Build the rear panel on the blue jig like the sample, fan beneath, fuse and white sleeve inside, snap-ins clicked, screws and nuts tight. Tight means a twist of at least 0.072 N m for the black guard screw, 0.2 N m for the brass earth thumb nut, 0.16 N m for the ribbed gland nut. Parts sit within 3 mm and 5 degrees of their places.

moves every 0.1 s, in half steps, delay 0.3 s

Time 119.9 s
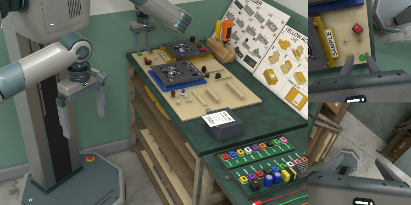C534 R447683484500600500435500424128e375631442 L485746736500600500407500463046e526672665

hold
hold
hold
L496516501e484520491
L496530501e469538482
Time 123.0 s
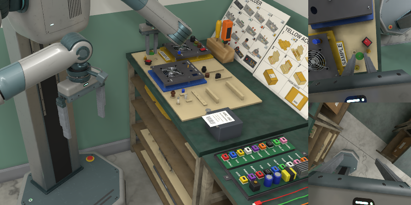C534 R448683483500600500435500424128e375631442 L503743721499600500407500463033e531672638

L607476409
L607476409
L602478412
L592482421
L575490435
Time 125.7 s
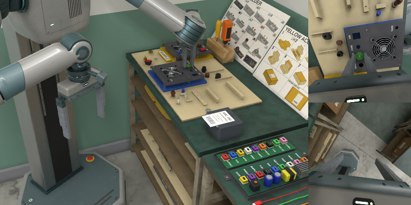C534 R447683484500600500435500424128e375631442 L546741684500600500407500463032e536654603

L500504500
L498504501
L498504501
L498504501
L498498501
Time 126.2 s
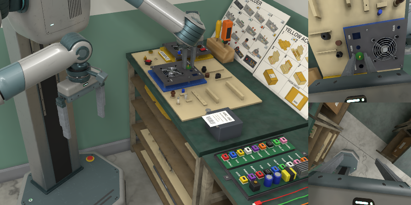C534 R447683484500600500435500424128e375631442 L547743684500600500407500463032e536655603

hold
hold
hold
hold
hold
L498498501500500500510
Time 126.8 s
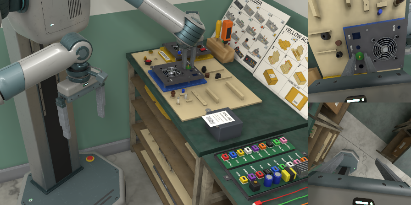C534 R447683484500600500435500424128e375631442 L547743684500600500407500463032e536655603

L498500501500500500509
hold
L498494501
L497488499
L498476501
L497468499500500500497
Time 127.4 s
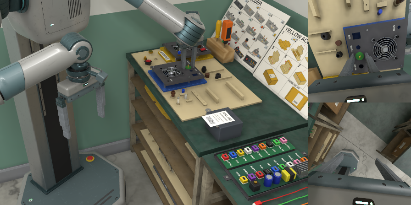C534 R447683484500600500435500424128e375631442 L547743684500600500407500463041e536655603

L501462487
L505462465
L514476431
L520494397
L524510375
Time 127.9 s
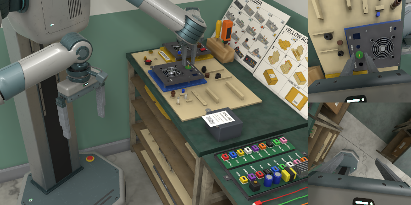C534 R447683484500600500435500424128e375631442 L547736682500600500407500463038e537651600

L527518364
L527520364
L527522364
L528520366
L527520364
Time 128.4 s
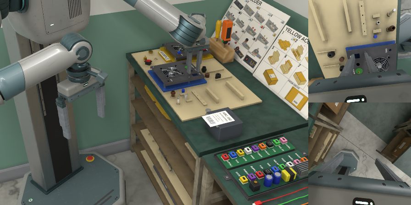C534 R447683483500600500435500424128e375631442 L552738657500600500407500463038e528645580

L527520364
L527522364
L526520370
L524520378
L522516396
